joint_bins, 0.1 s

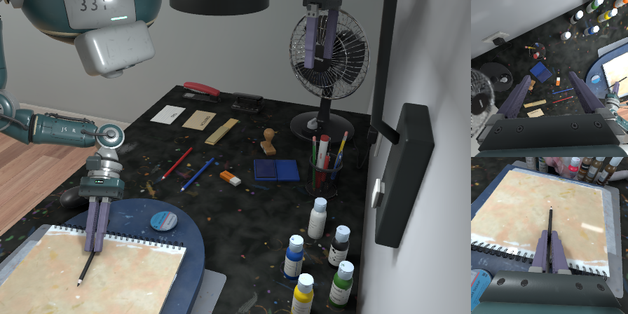R joints 21 14 -88 85 -24 -91 -65, 308 -110 56, 69 -34 -64, -45 -89 0, 7. L joints 39 90 -20 104 95 -104 -134, 270 404 369, 8 -2 -100, 50 -86 6, 80. Torso joints 643. Camera 918 -72 642, -76 34 -56, 40 92 1

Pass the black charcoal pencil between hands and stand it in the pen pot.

129 130 129 134 129 124 126 22 128 128 128 128 128 128 128 255 128
